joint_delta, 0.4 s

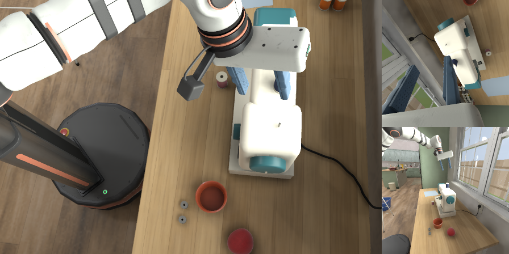R joints -7 120 91 103 -79 -30, 393 -534 482, 7 -29 -95, -53 80 -28, 56. Torso joints 902. Camera 221 -708 1000, 11 32 -94, 78 -61 -12

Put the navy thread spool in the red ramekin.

R627242640164382427500
